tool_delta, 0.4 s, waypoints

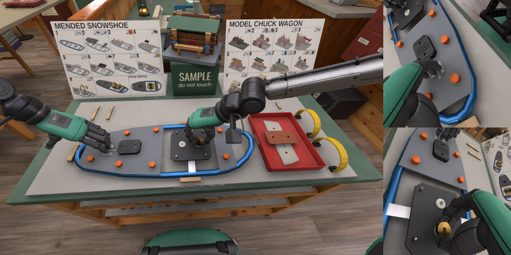R 28 397 271, 1 100 0, -95 1 32, 18, tips 16 30 124, 24 63 125, 6 64 125, -10 43 56, -22 42 51. L -341 402 239, -24 97 -1, -97 -24 -7, 96, tips 15 29 114, 21 -122 114, 4 -123 115, -13 -123 111, -29 -119 90. Base. Head -3 43. Camera 1279, 1 77 63, 100 -1 0

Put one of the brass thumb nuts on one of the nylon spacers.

R499501504501501567485t500516495i499493498m500492497r500500501l500500500 L501502507496501501500t501500500i500500500m502507504r500500500l500500500
